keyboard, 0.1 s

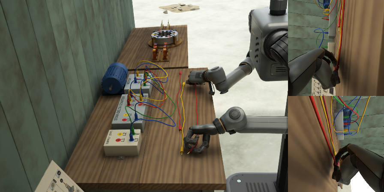R 209 796 1603, 8 66 75, -94 -21 28, 0, tips 16 34 107, 25 57 109, 6 44 65, -13 42 58. L 105 797 1010, -55 66 -51, 79 21 -57, 1, tips 16 -33 107, 25 -56 108, 6 -44 67, -13 -40 59. Base. Camera 814, -5 47 88, 100 10 0

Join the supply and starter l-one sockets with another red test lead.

R> a3 r11 s3 k2 L> a3 r11 i2 q1 l1 x1 middle 0 0 -1 ring 0 -1 -1
